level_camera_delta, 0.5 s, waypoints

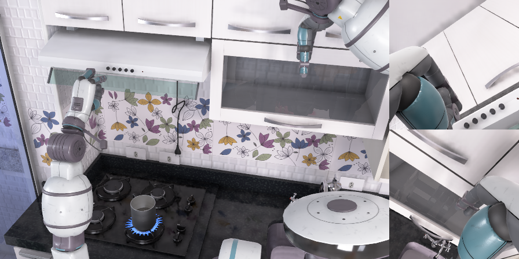R 321 393 1077, 0 100 0, 22 0 98, 119, tips 21 -14 152, 30 130 154, 6 130 155. L -288 486 1150, 23 -4 97, 0 100 4, 0, tips 30 -54 100, 26 -60 154, 8 -54 93. Camera 1265, 1 50 87, 100 -1 0

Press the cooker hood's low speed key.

R500499499 L500499499500500500500t500500500i500500500m500500499
